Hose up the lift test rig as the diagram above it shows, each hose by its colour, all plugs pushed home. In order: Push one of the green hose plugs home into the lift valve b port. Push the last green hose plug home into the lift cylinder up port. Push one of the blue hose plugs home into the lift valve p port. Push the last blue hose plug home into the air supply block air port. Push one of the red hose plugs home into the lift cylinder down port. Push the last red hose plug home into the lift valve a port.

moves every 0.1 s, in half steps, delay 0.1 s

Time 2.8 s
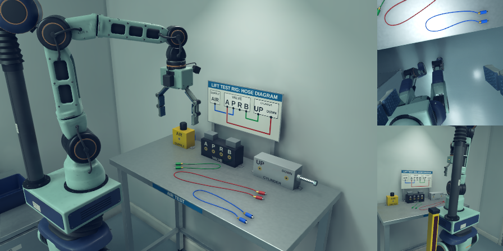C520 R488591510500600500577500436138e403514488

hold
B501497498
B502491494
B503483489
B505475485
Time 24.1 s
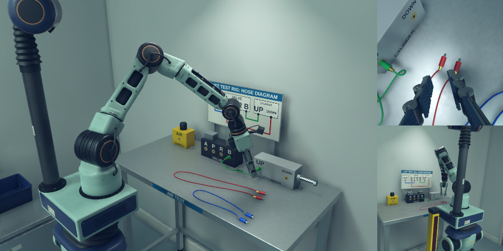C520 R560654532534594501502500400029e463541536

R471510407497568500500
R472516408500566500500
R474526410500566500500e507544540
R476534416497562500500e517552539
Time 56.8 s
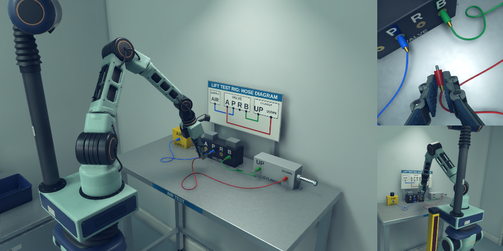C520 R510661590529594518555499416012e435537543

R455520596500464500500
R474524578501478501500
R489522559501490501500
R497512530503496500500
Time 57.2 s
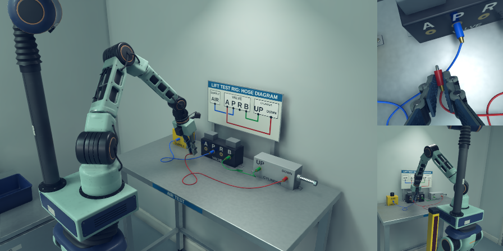C520 R502665609524594523571499430012e434541549

hold
hold
hold
hold
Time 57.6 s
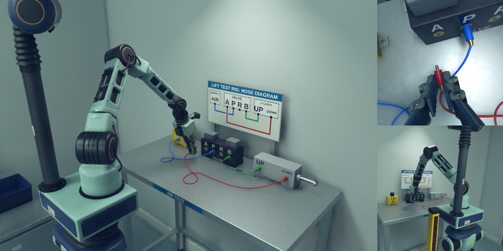C520 R502666611524594525572500431012e435543550

R517500503
R535498508
R543500514
R543500520
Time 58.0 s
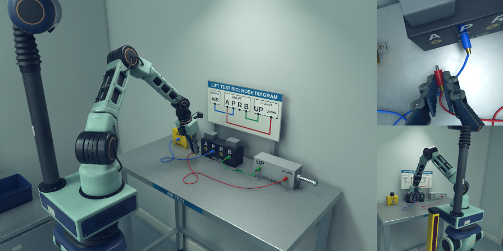C520 R506666613524594524572500431012e437545551

R533500521
R525498521
R521498519500500497500
R518498516502500496500
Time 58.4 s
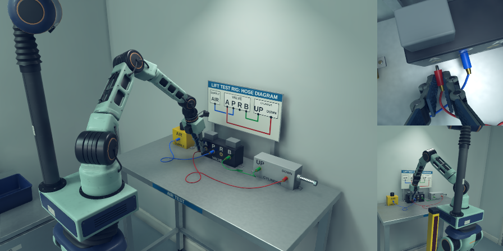C520 R513666617524594524572500431012e441549554

R515498513503500497500
R518496516504500496500
R522494521506500495500
R526494522
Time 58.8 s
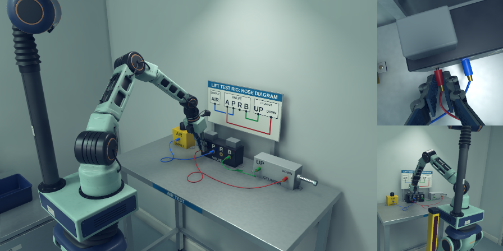C520 R515666619524594524572499431012e443551555

R529492525507500493500
R530492527509500492500
hold
hold
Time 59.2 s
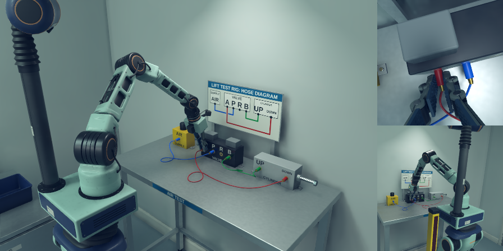C520 R516666620524594525572500431012e444552556

R519494518504500496500
R510496510501500499500
R503498503500500500500
R497500497500500500500
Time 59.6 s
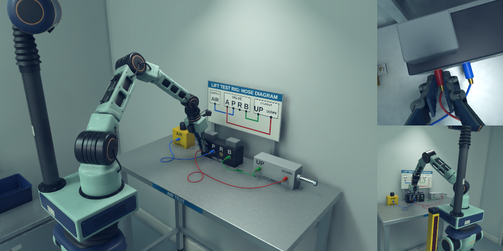C520 R516666620524594524572500431012e444552555

R496502496
hold
hold
R496502498497500503517
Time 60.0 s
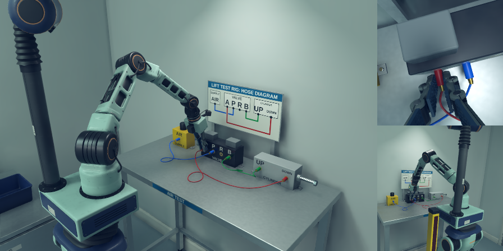C520 R516666620524594525572500431012e443551555

hold
R497500500
hold
hold
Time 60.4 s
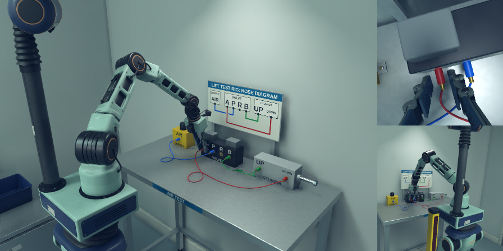C520 R515666619523594524572500431029e443552555

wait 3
R489470488
R477438475e463454472
R462410459
R451404447499502499539
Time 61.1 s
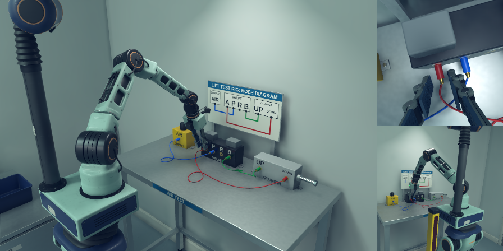C520 R513660617523594524572500431029e440547552

R446406439
R442416434
R453434443
R466454458
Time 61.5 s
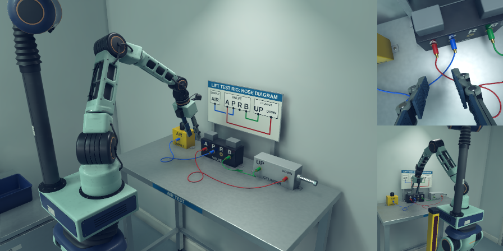C520 R502640604524594524572499430051e428531537

R481476477
hold
hold
hold
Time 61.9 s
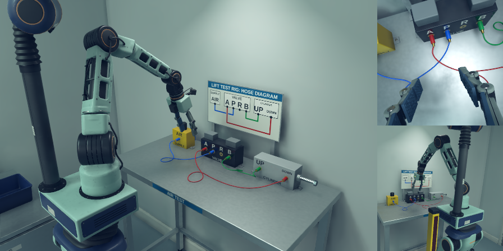C520 R497634598524594523572499430068e425525528

hold
hold
hold
hold
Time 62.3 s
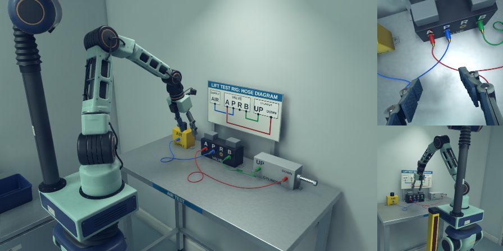C520 R497634598524594523572499430068e425526529

hold
hold
hold
hold
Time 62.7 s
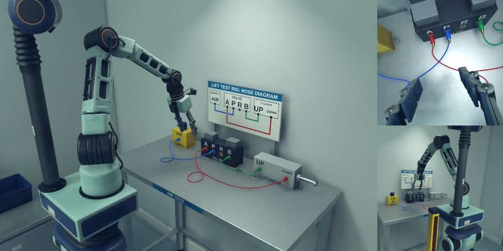C520 R497634598524594523572499430068e425526529

done
